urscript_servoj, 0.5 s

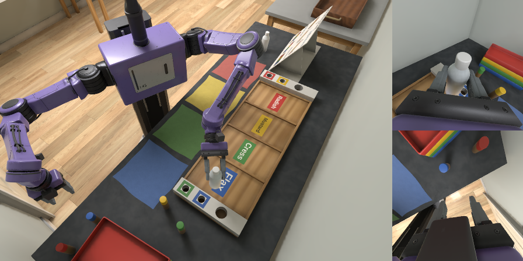R joints 93 86 101 97 -41 -130 52, 445 -501 1002, 0 0 -100, 11 -99 0, 56. L joints 113 28 59 101 20 39 82, 656 5 1012, 81 -41 -42, -45 -89 0, 45. Torso joints 709. Base. Camera 923 -199 1800, -50 25 -83, 48 88 -3
servoj([1.6223, 1.5037, 1.7578, 1.6902, -0.7160, -2.2747, 0.9031]) # right
rq_move(103) # right
servoj([1.9797, 0.4880, 1.0329, 1.7588, 0.3559, 0.6848, 1.4382]) # left
rq_move(132) # left
set_torso([0.709])
set_base([0.000, 0.000, 0.0000])

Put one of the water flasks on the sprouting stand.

servoj([1.6242, 1.5110, 1.7576, 1.6920, -0.7129, -2.2787, 0.9093]) # right
servoj([1.9826, 0.4840, 1.0350, 1.7619, 0.3539, 0.6932, 1.4388]) # left
rq_move(159) # left
set_base([0.036, 0.002, 0.0917])
